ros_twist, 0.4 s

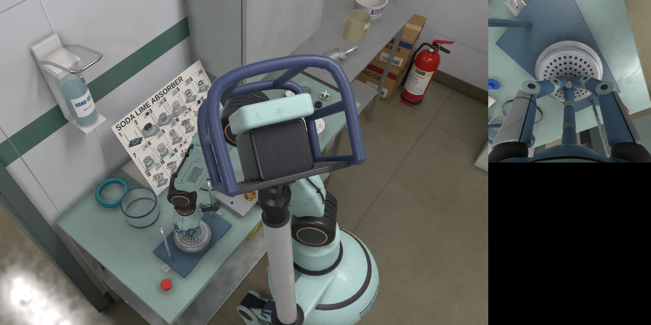R 295 160 59, 0 0 -100, -40 91 0, 8, tips 0 -14 146, 11 6 146, -9 5 146. Base. Camera -225 551 1283, 37 -47 -80, -78 -62 0

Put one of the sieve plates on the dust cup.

twist: {linear: {x: 0.000, y: 0.000, z: 0.000}, angular: {x: 0.00, y: 0.00, z: 0.00}}
gripper: {position: 0.024}
thumb: {thumb_x: 0.000, thumb_y: -0.053, thumb_z: 0.017}
index: {index_x: 0.054, index_y: 0.035, index_z: 0.025}
middle: {middle_x: -0.057, middle_y: 0.040, middle_z: 0.025}
cmd_vel: {linear: {x: 0.000, y: 0.000}, angular: {z: 0.000}}
